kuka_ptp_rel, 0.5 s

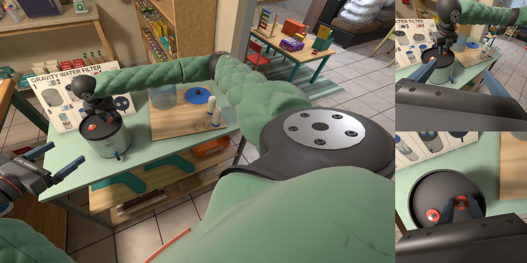R joints 69 40 -80 107 -121 91 89, 780 -153 170, 22 -10 -97, -42 -91 0, 32. L joints 6 -4 -1 135 57 -91 140, 591 34 295, 38 -87 -29, -92 -38 -7, 110. Torso joints 779. Base. Camera 116 -57 732, 44 -45 -78, -71 -70 0

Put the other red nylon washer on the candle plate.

R: PTP_REL {A1 -0.07, A2 -0.04, A3 -0.03, A4 -0.05, A5 -0.03, A6 -0.05, A7 0.02}
R: GRIP(44.2)
